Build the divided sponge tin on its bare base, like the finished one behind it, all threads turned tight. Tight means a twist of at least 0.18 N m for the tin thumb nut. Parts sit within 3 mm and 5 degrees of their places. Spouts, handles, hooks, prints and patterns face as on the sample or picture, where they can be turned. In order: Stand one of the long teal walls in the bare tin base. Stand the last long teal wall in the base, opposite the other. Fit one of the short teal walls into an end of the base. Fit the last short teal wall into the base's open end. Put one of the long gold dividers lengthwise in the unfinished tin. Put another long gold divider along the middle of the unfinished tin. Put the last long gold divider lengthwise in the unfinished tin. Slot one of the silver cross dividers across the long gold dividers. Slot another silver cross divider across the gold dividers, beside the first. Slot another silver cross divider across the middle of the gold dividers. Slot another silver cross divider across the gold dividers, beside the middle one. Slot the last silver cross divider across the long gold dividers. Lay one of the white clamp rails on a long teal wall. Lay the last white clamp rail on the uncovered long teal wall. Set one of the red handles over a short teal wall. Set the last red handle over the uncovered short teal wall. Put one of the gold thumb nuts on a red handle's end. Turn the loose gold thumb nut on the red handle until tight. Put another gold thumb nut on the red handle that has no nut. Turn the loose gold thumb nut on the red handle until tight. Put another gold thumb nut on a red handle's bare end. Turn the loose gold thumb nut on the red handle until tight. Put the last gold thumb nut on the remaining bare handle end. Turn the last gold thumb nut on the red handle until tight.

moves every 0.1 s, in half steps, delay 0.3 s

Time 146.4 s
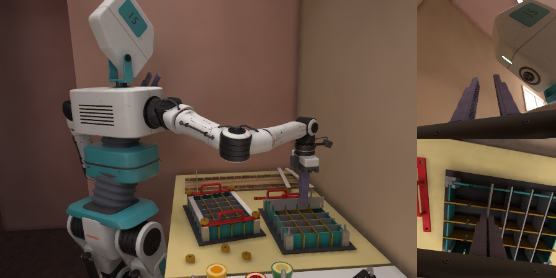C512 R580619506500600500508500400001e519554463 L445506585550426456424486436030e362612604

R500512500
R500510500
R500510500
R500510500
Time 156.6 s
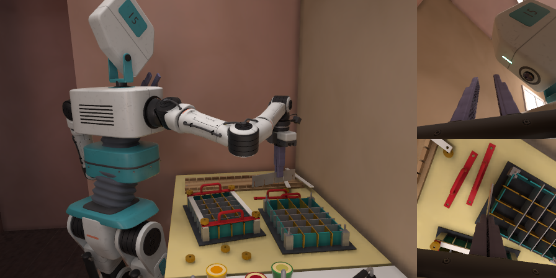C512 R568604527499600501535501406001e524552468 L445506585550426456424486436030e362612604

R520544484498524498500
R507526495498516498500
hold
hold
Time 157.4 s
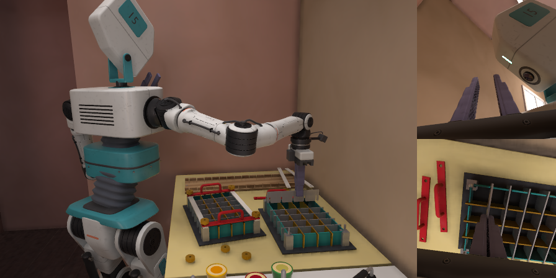C512 R579616517500600500507500400001e523552467 L445506585550426456424486436030e362612604

R500510500
R500510500
R500510500
R500510500
R500510500
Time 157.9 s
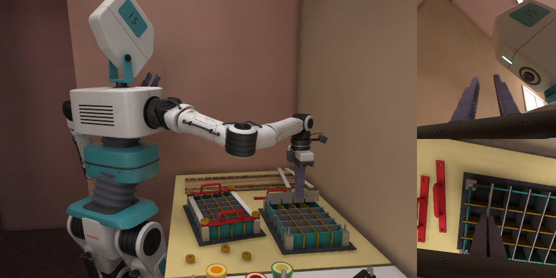C512 R580617517500600500508500400001e523552467 L445506585550425456424486437030e363612604

R500512500
R500512500
R500510500
R500510500
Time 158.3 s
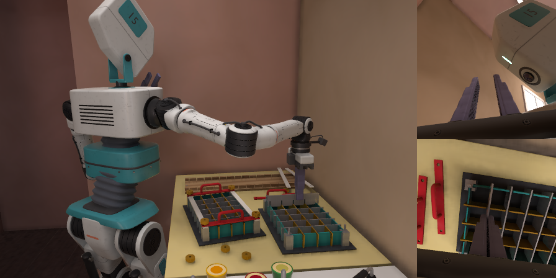C512 R580620517500600500508500400001e523552467 L445506585550426456424486437030e362612604

R500510500
R500510500
R500510500
R500510500
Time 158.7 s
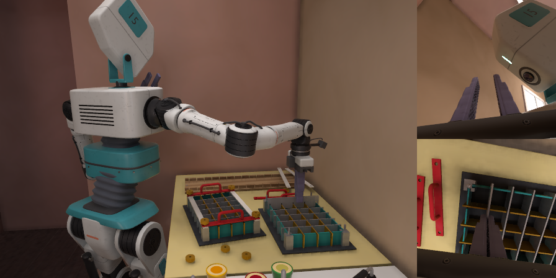C512 R580622517500600500508500400001e523552467 L445506585550426456424486436030e362612604

R500510500
R500512500
R500512500
R500510500
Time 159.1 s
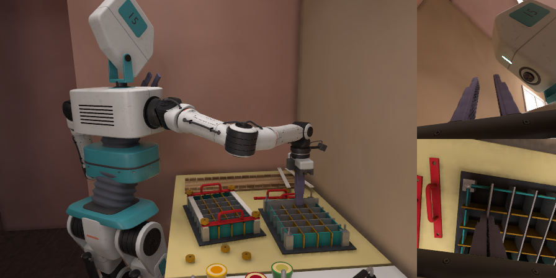C512 R580624517500600500508500400001e523552467 L445506585550426456424486436030e362612604

R500510500
R500510500e498506500
R500508500e498506500
R500504500e498504500
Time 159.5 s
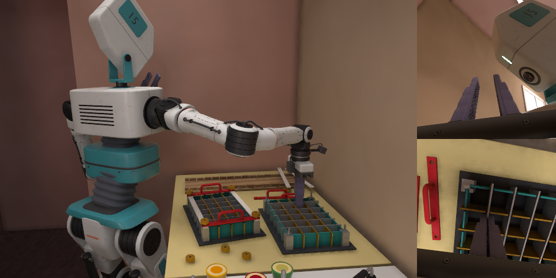C512 R580627517500600500508500400001e524552467 L445506585550426456424486436030e362612604

hold
hold
hold
R500502500500500500519
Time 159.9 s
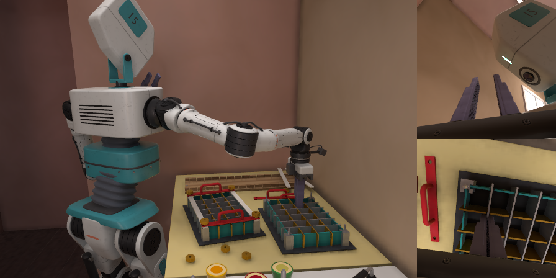C512 R580628517500600500508500400001e523553467 L445506585550426456424486436030e362612604

hold
hold
hold
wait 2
R500488500
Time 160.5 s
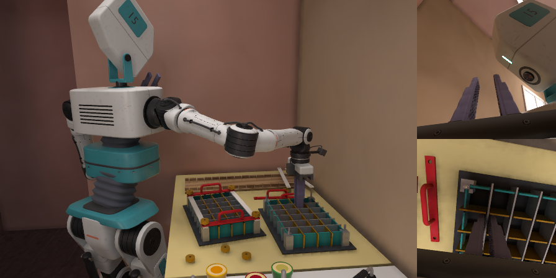C512 R580628517500600500508500400020e523553467 L445506585550426456424486436030e362612604

R500468500
R504456513500508500500
R511456535502522500500
R518468555504532499500
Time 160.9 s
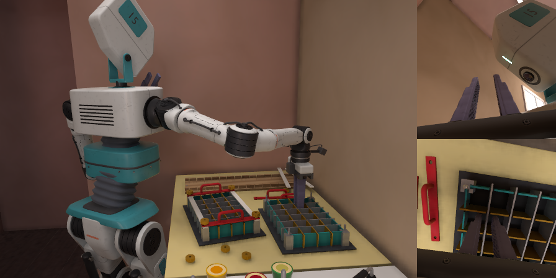C512 R580625517500600500508500400020e523553467 L445506585550426456424486437030e362612604

R521486568504536499500
R522496572504538499510e538478544
R522500572504538499500
R524498572504536499500
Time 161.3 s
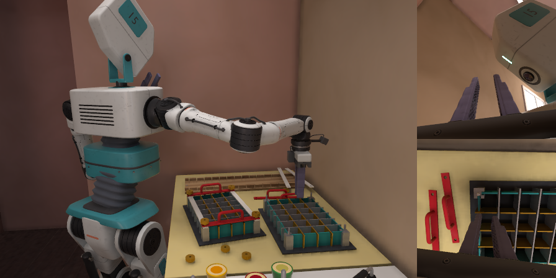C512 R583618527501600502487502401020e529548473 L445506585550425456424486436030e362612604

R524500572504536499500
R524500574505536497500
R522500574505538497500
R522500572503538496500e527480560
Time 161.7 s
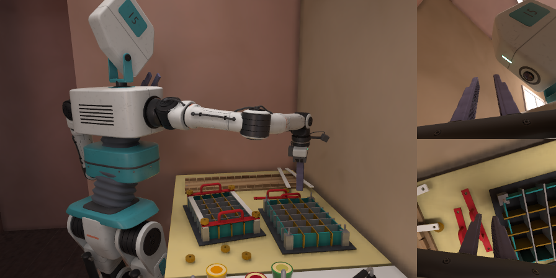C512 R588618543502600504460505409020e537541484 L445506585550425456424486436030e362612603

R524500572503536496500
R524500572505536497500
R524498572505536497500
R524500572503536495500
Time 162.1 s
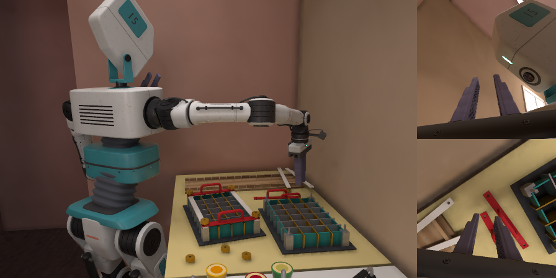C512 R594618561506600505433508426030e543536498 L445506585550425456424486437030e363613604

R524500572501536494500
R523500570503538496500
R525498570503538496500
R525502570501536494500
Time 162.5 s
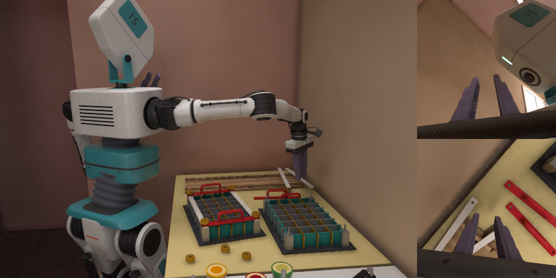C512 R598618575510599505418511444030e546533515 L445506585550425456424486436030e363613604

R523512568501536494500
R519522555501532496500
R512534533501526496500
R505530513501518496500
